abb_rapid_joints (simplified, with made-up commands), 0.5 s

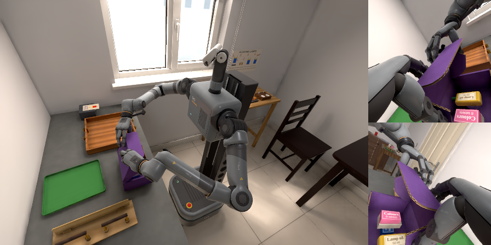R joints 22 61 -27 126 83 -39 -9, 527 -74 175, 14 46 -88, 50 73 46, 88, tips 18 -6 124, 28 99 125, 6 98 125, -13 40 67. L joints 20 55 -24 125 81 -43 -12, 529 71 174, 14 -47 -87, -49 73 -47, 88, tips 18 5 124, 28 -99 124, 6 -99 125, -13 -40 67. Torso joints 615. Base. Camera 571 632 860, -39 -68 -62, -90 43 9
T_ROB_R: MoveAbsJ [22.2,60.8,-27.1,125.9,82.7,-39.0,-9.1], v10, fine, tool0;
T_ROB_R: g_MoveTo 87.8;
T_ROB_R: Set_thumb [17.7,-5.9,123.6];
T_ROB_R: Set_index [28.3,98.5,124.7];
T_ROB_R: Set_middle [5.6,98.3,124.7];
T_ROB_R: Set_ring [-13.1,40.3,66.6];
T_ROB_L: MoveAbsJ [19.6,55.3,-23.6,125.1,81.3,-43.0,-12.1], v10, fine, tool0;
T_ROB_L: g_MoveTo 88.0;
T_ROB_L: Set_thumb [17.6,5.4,123.6];
T_ROB_L: Set_index [28.4,-99.2,124.5];
T_ROB_L: Set_middle [5.6,-98.9,124.7];
T_ROB_L: Set_ring [-13.1,-40.2,66.8];
Set_torso [615.2];
Set_base [0.0,0.0,0.0];

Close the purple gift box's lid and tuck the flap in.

T_ROB_R: MoveAbsJ [15.9,59.9,-25.1,126.6,91.3,-35.6,-27.3], v80, fine, tool0;
T_ROB_R: g_MoveTo 85.0;
T_ROB_R: Set_thumb [18.7,-2.8,123.6];
T_ROB_R: Set_index [28.0,97.7,124.8];
T_ROB_R: Set_middle [5.6,97.6,124.7];
T_ROB_R: Set_ring [-13.1,40.3,66.7];
T_ROB_L: MoveAbsJ [13.5,54.4,-21.8,125.7,89.1,-40.0,-29.0], v80, fine, tool0;
T_ROB_L: g_MoveTo 85.6;
T_ROB_L: Set_thumb [18.5,3.7,123.8];
T_ROB_L: Set_index [28.1,-97.5,124.7];
T_ROB_L: Set_middle [5.6,-98.7,124.7];
T_ROB_L: Set_ring [-13.1,-40.2,66.2];
